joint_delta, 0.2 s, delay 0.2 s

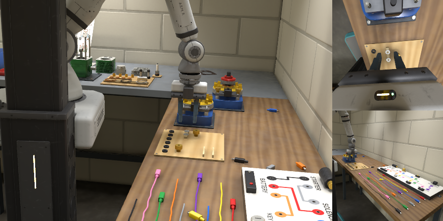R joints 77 32 128 0 19 -69, 150 -396 51, 0 0 -100, -13 -99 0, 35. Torso joints 548. Base. Camera -1195 -299 473, 96 -2 -28, -1 -100 4

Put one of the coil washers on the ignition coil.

R499545495500460501490 B500500500
